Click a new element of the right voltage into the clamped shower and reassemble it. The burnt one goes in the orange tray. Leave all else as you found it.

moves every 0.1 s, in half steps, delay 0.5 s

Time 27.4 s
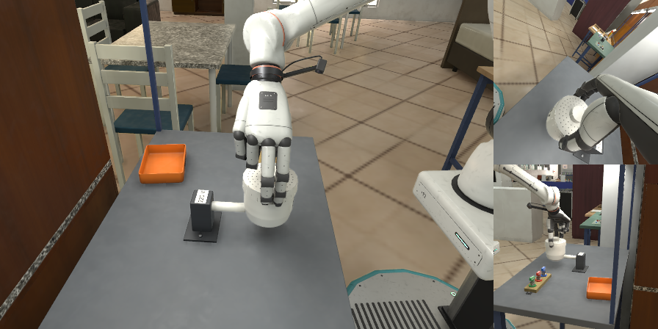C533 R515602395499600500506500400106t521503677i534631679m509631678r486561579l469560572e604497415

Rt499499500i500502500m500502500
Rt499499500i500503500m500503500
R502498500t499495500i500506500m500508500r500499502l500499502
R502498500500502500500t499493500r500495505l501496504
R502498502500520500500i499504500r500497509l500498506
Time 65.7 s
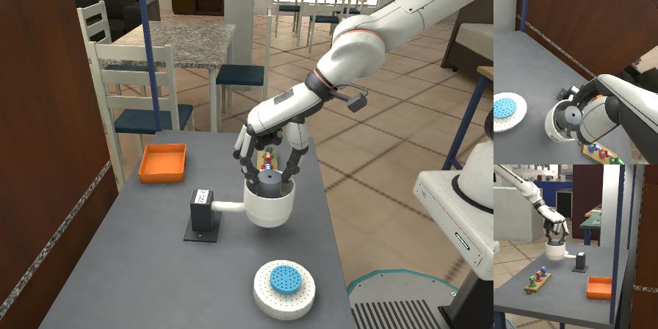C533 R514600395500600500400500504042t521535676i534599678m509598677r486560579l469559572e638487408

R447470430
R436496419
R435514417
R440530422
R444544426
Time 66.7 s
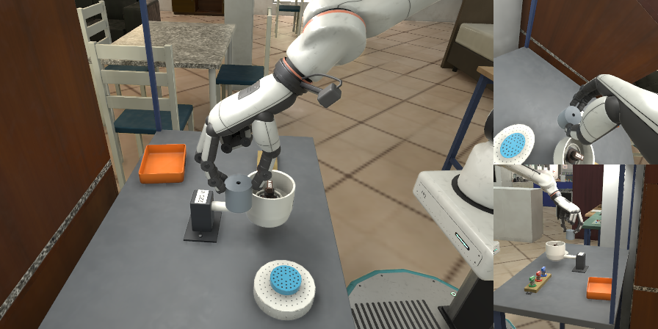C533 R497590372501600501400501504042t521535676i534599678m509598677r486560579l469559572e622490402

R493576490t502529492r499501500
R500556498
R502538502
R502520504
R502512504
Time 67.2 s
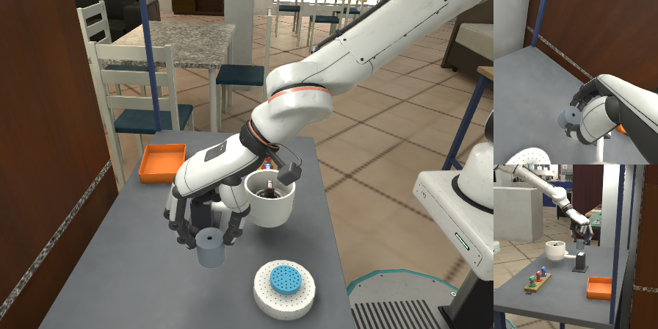C533 R486611358502600501400502504042t521535676i534599678m508598677r486560579l469559572e604499393

hold
R502500502
hold
hold
Rt501515497i499492498m500494498
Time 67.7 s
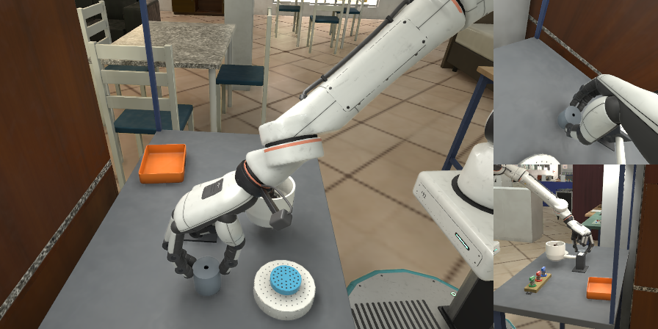C533 R484625356501600500400501504042t521535676i534599678m508598677r485561580l469559572e597503390

R502498502t500499500i500499500m500499500
Ri500501500m500501500
Rt500499500i500502500m500502500
Rt500499500i500503500m500503500
Rt500498500i500503500m500503500
Rt500495500i500505500m500505500r500499502l501498505
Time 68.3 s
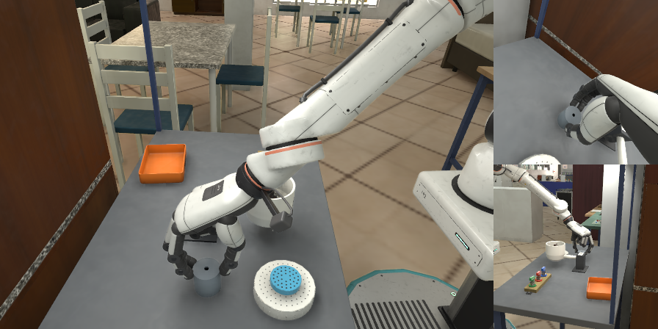C533 R484625356500600500400500504043t521535676i534599678m508598677r485561580l469559572e597504390

R502494502i500503500m500503500r500497509
R502484502i500501500r500499507l501497508
R502468502r500499504l500499505
R504446506t501500500r500500503l500500504
R509426513r500500503l501500502
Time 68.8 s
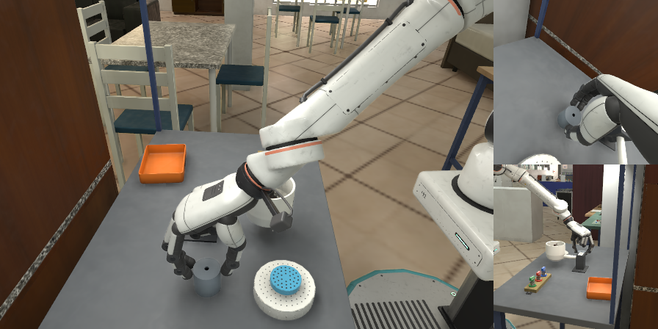C533 R484626356500600500400500504050t521531677i534603678m508602678r485561580l469559572e597504390

R522416530r500500503l501500502
R536416547t500503500i500498500m500498500r500499505l501499503
R547428565t500509500i500492500m500492500l501499503
R556444574t500512500i500488500m500489500
R562462581t500511500i500488500m500489500
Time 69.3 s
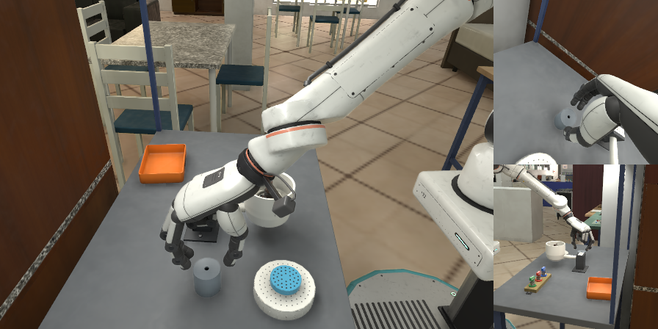C533 R485617357500600500400500504056t521528677i534605678m509605678r486558588l469557581e600501391

R567474585t500510500i500490500m500490500
R567486585t500508498i499496499m500496499r500500499l500500499
R562498581t500499500i500499500m500499500r500499500l501500500
R553508570t500499500i499500500m501500500r500499500
R540512553t501513497i499492499m500493498r500500498l501501498
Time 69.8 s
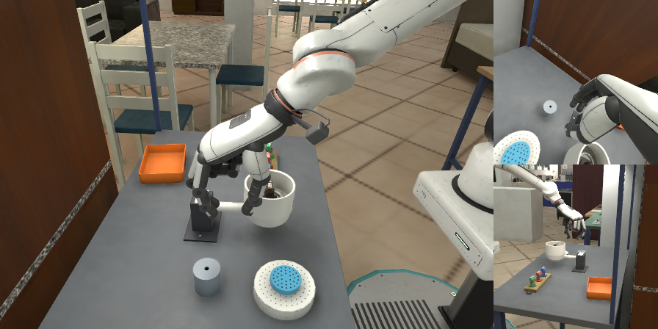C533 R496599372499600500400499504037t522537677i534596678m508596678r486557594l470555585e617492400

R525512532t500500501i500499500m500499500r500501500l500501500
R513508517t500505499i500498500m500498500
Rt501514496i499493498m500493498r500501497l500500498
Rt500503499i500499500m500499500r500499500l500499500
Rt499494502i501503501m500502501r500499501l500499501
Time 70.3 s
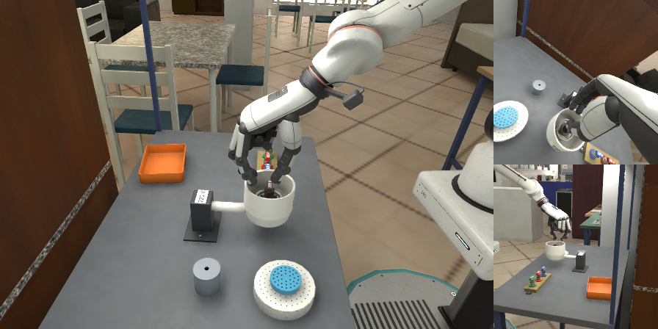C533 R511597390499600499400499504026t521543676i534590678m509590677r486557594l470555585e635487407

hold
R502500502
R502508502
R502518502500502502500
R502526500
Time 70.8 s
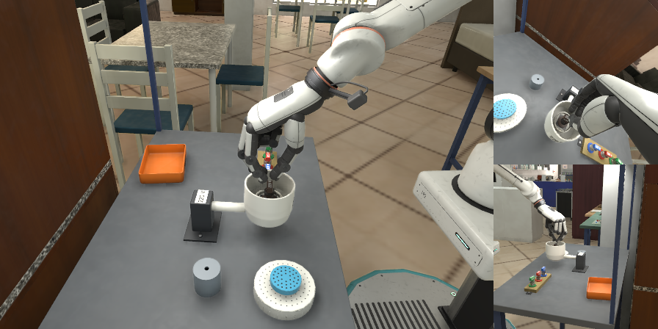C533 R514599395500600500400500504006t522556674i533583677m509583676r486557592l470555583e638487408

R504528500500502500500t500504500i500497500m500498500
R502520500t500506500i500495500m500496500
R502512502i500494500m500496500
R502504502t500505500i500494500m500496500
Rt500499500i500494500m500496500
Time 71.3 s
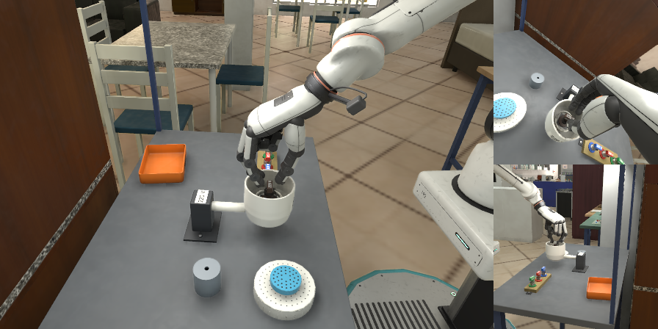C533 R514602395500600500400500505020t521546677i534588678m509587678r486557594l469555585e637487408

Rt500499500i500499500m500495501
Rt501513495i498493497m500495497r500501498l501501498
Rt503528490i497487495m499490495r500500496l501501496
Rt504538484i496482492m499485491r500500496
Rr500500496l501501496
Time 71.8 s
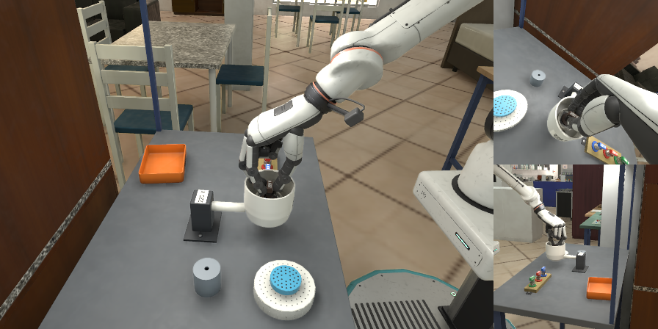C533 R514606395500600500400500506010t521551677i534582679m509583678r486557594l469555585e635487407

Ri496481492r500500496l501501496
Rr500501496
Rm498484492r500501496l500501497
Rr500501496l500501497
R500494500
R500490502r499501496l500501497
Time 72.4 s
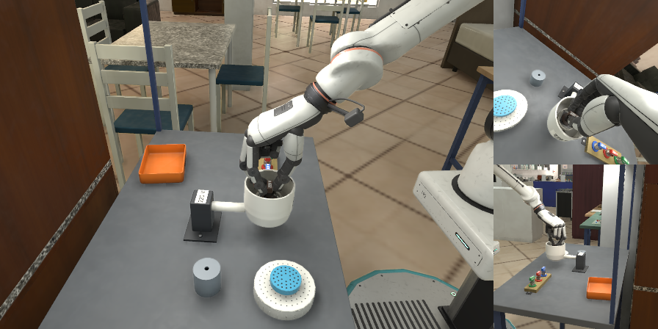C533 R515606395500600500400500506006t521554676i534581678m509581677r486557589l470556581e635487407

R500486502
R500482502
R500480502r500502498l500501499
R502484500
R502496500
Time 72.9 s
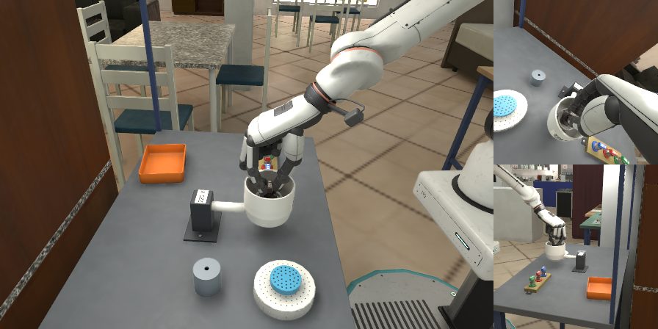C533 R514606395500600500400500506006t521554676i534581678m509581677r486558583l470558575e635487407

hold
hold
R502484502t504529488i497484494m499486493r499501499
R500466502t503525491i497486495m499488494
R494444506500502504500t503523492i497487496m500489495
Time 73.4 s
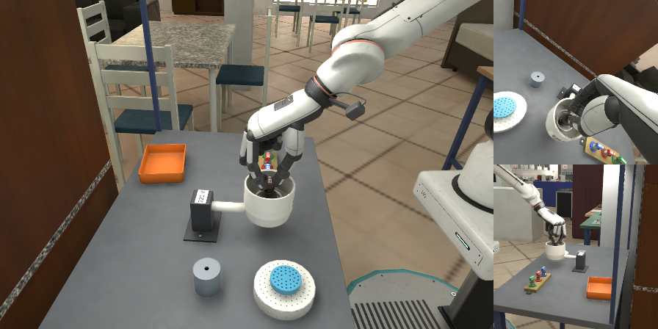C533 R514603395500600500400500506006t521554676i534581678m509581677r486560580l469560573e636487408

R487432515498502506500t503521493i497488496m500490495r500501500
R466440533496504504500t503520493i498489496m500491495
R446456552496504502500t502519494m499492496
R436476559494500500500t502518494i498490496
R436484561492496501500
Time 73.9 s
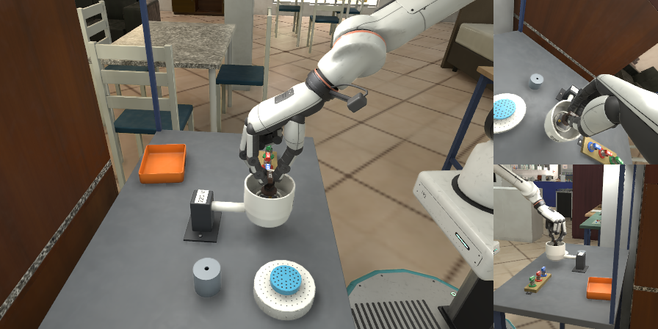C533 R514600395500600500400500506006t521554676i534581678m508581677r485561579l469560573e638487408

R436492561492494501500t502517494
R438496561492492503500
R438500561490490507500
R440504561491490509500i499491497
R440508561491490513500
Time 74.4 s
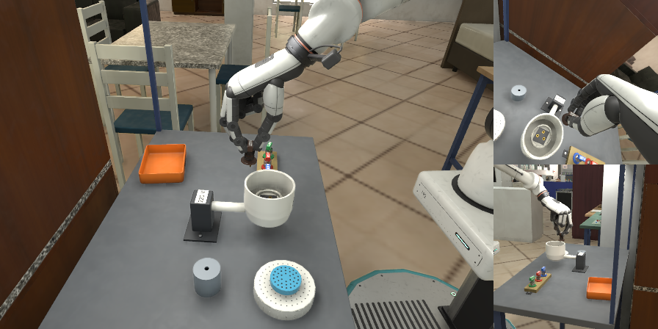C533 R502586406497600496400497507007t521553676i534580678m509581677r486561579l469560573e635487409

R442512561491488515500
R444516558491488517500i498491497
R444518558492490521500
R446524556494490523500
R448528556496492524500
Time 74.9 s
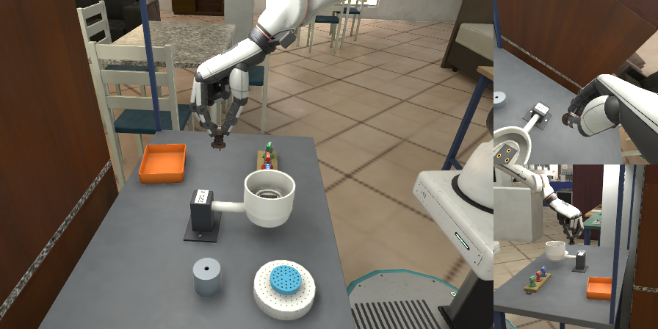C533 R484586421495599487400495498007t521553676i534580678m509581677r486561579l469560573e618491414

R450532552496494526500
R450536552498494528500
R451544548500496528500
R455550546500498528500
R461558539502500528500
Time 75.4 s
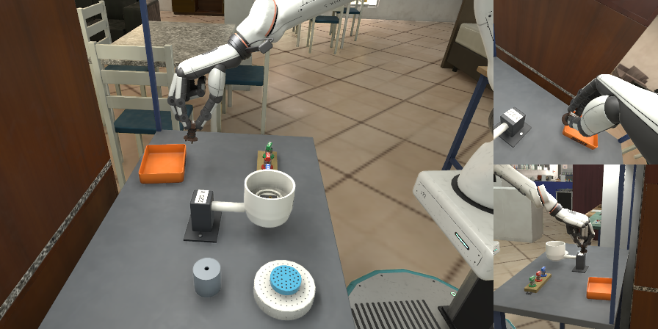C533 R467591436481596478403478488007t521553676i534581678m509582677r486561579l469560573e602500425

R465564535506504528500
R470570526508506525500
R477574520508508523500t503516495
R487572513509510517500
R494562504509508513500
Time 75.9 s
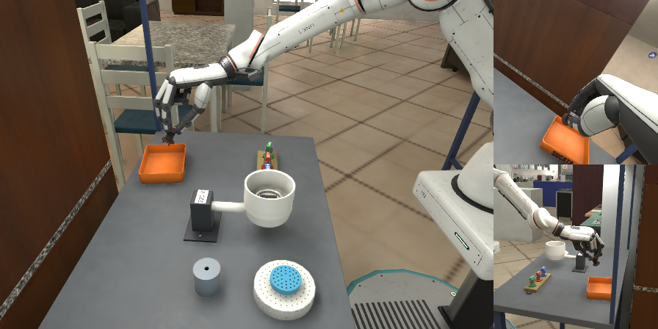C533 R452601450460588476412455484007t521553676i534581678m509582677r486561579l469560573e590512435

R498548496507506508500
R502540496
R502524496
R502512498
hold
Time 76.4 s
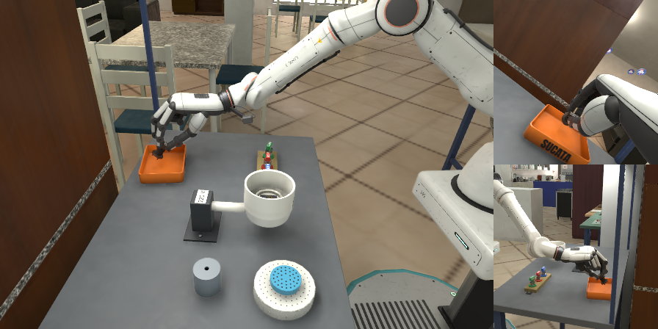C533 R444619458442580485421440485007t521553676i534581678m509581677r486561579l469560573e581525441

hold
Rt501508497i499495498m500496498
Rt500499500i500499500m500499500
Ri500501500m500501500
Rt500498500i500502500m500502500
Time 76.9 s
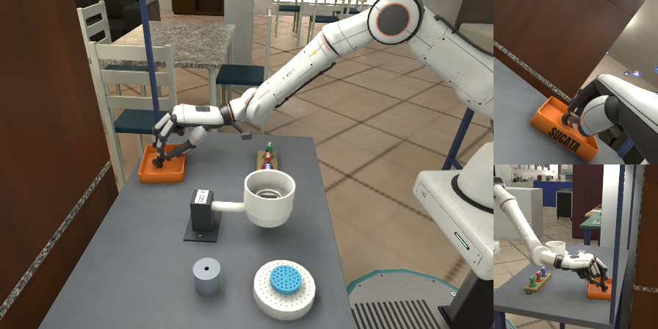C533 R444626458439579488423438485007t521553676i534581678m509581677r486561579l469560573e578530442

Rt500498500i500502500m500502500
Rt500497500i500503500m500503500
Rt500492501i500508500m500507500r500497504l501497503
R504496498t501491500i499507499m500507500r500496505l500498504
R506484500t501494500i499504499m500504500r500497509l501497508
R514470499t500498500m500499500r500499506l501499504
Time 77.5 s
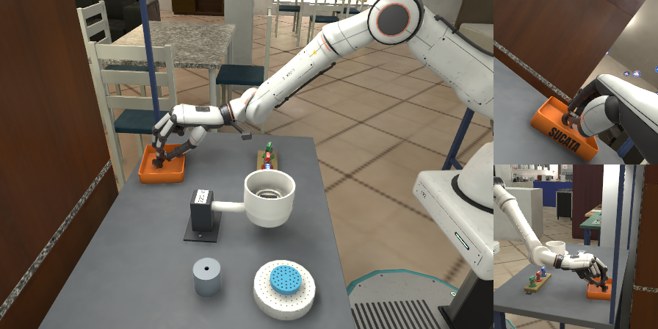C533 R444626458440579488423438485010t521552676i534583679m509583678r486561579l469560573e578530442

R528458500500500498500i500499500m500498500l501500502
R546454499497500492500t500501500r500500503l501500502
R570462499494500480500r500500503
R588472497494500468500r500500503
R598480499495500462500r500500503l500500502
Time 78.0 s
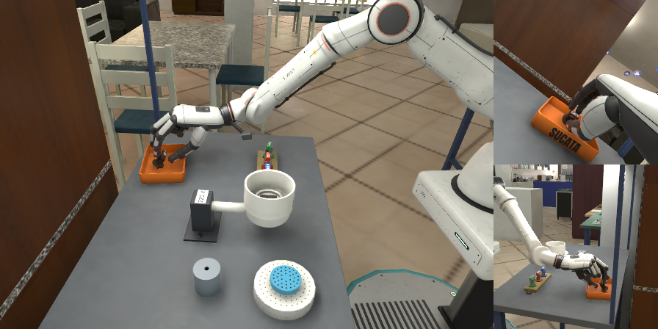C533 R444626458440579488422439485026t521543676i533590678m509591678r486557585l469557577e578529442

R602484496497502462500r500500503l500500502
R604488496499506462500l500500502
R604490494503508464500l501499502
R604492494505510465500
R604494494508512467500
